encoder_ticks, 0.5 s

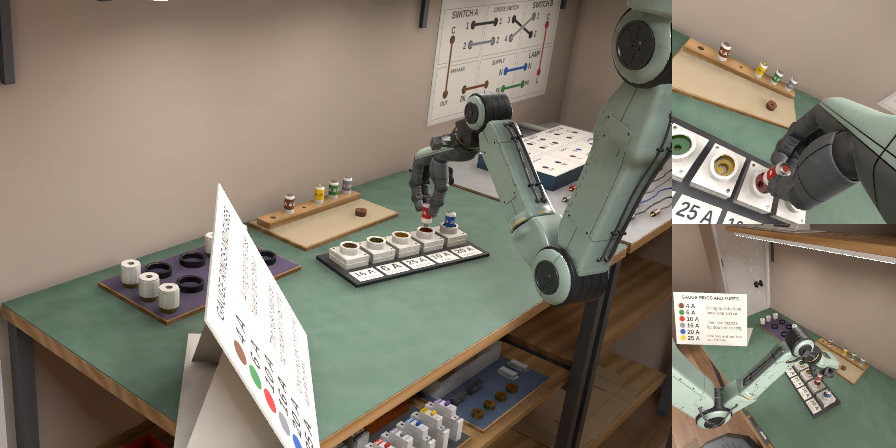R joints 32 8 124 0 -95 1, 507 -249 100, 0 0 -100, 84 -55 0, 12, tips 20 40 149, 31 72 150, 8 71 150, -14 51 68. Torso joints 664. Base. Camera -129 1282 723, 45 -81 -38, -86 -51 8
2416,2134,3463,2043,967,2055,12,20,40,149,31,72,150,8,71,150,-14,51,68,664,0,0,2048

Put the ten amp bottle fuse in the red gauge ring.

2417,2105,3435,2044,1024,2055,0,20,49,147,30,67,149,7,66,148,-14,51,68,664,0,0,2048
